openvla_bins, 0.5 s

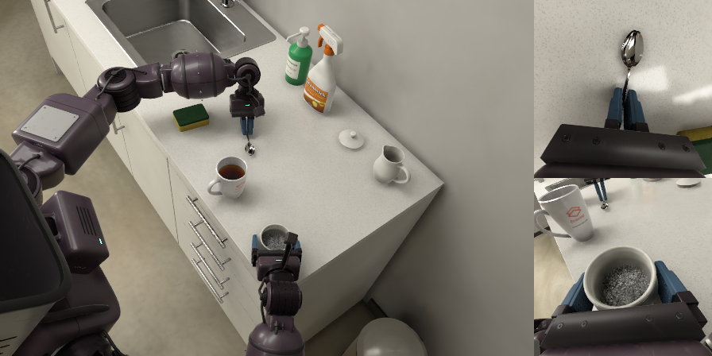R 19 161 1106, -8 -55 83, 99 2 10, 88. L -60 -146 1342, -3 86 51, -98 8 -18, 8. Camera 1015, 9 -59 -80

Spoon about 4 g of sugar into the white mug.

128 128 128 128 128 128 211 129 123 122 128 128 128 0
